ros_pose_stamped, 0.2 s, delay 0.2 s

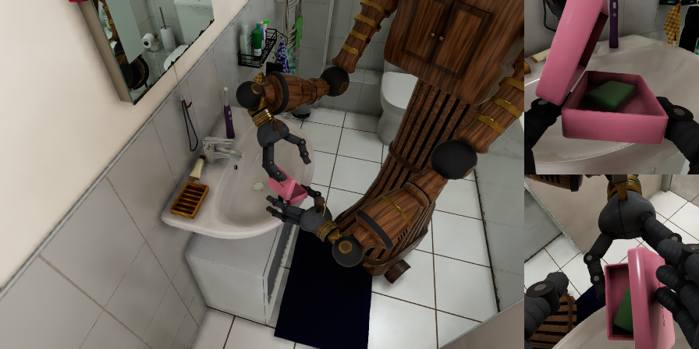R 576 -47 167, -7 78 -62, 99 0 -11, 74, tips 0 -47 145, 23 45 147, 0 46 147, -23 46 147. L 589 -26 74, -3 -100 -7, -100 4 -8, 60, tips 0 41 145, 23 -78 145, 0 -36 146, -23 -78 145. Camera 970 403 818, -36 -55 -75, -82 57 -3
right_pose: {position: {x: 0.5764, y: -0.0473, z: 0.1672}, orientation: {x: -0.654, y: -0.618, z: -0.271, w: 0.342}}
right_gripper: {position: 0.0744}
right_thumb: {thumb_x: 0.0000, thumb_y: -0.0465, thumb_z: 0.1446}
right_index: {index_x: 0.0230, index_y: 0.0455, index_z: 0.1466}
right_middle: {middle_x: 0.0000, middle_y: 0.0456, middle_z: 0.1468}
right_ring: {ring_x: -0.0230, ring_y: 0.0458, ring_z: 0.1469}
left_pose: {position: {x: 0.5889, y: -0.0259, z: 0.0744}, orientation: {x: 0.488, y: -0.546, z: 0.493, w: 0.470}}
left_gripper: {position: 0.0597}
left_thumb: {thumb_x: 0.0000, thumb_y: 0.0409, thumb_z: 0.1448}
left_index: {index_x: 0.0230, index_y: -0.0779, index_z: 0.1446}
left_middle: {middle_x: 0.0000, middle_y: -0.0364, middle_z: 0.1463}
left_ring: {ring_x: -0.0230, ring_y: -0.0779, ring_z: 0.1446}

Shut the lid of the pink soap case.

right_pose: {position: {x: 0.5412, y: -0.0430, z: 0.1587}, orientation: {x: -0.653, y: -0.618, z: -0.270, w: 0.345}}
right_gripper: {position: 0.0837}
right_thumb: {thumb_x: 0.0000, thumb_y: -0.0518, thumb_z: 0.1446}
right_index: {index_x: 0.0230, index_y: 0.0498, index_z: 0.1466}
right_middle: {middle_x: 0.0000, middle_y: 0.0496, middle_z: 0.1468}
right_ring: {ring_x: -0.0230, ring_y: 0.0500, ring_z: 0.1469}
left_pose: {position: {x: 0.5895, y: -0.0256, z: 0.0740}, orientation: {x: 0.488, y: -0.546, z: 0.493, w: 0.470}}
left_gripper: {position: 0.0449}
left_thumb: {thumb_x: 0.0000, thumb_y: 0.0199, thumb_z: 0.1407}
left_index: {index_x: 0.0230, index_y: -0.0780, index_z: 0.1445}
left_middle: {middle_x: 0.0000, middle_y: -0.0055, middle_z: 0.1382}
left_ring: {ring_x: -0.0230, ring_y: -0.0780, ring_z: 0.1445}
